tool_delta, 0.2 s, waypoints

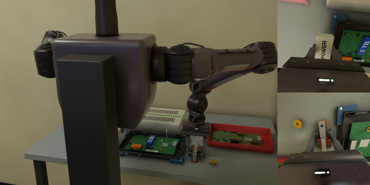R 227 635 1193, 0 100 0, -96 0 29, 55. L -121 599 1343, 0 100 0, 96 0 -29, 49. Base. Camera 1503, -1 30 95, 100 3 0

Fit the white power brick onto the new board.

R500499500500500500492 L501547494500500500492 B500500500
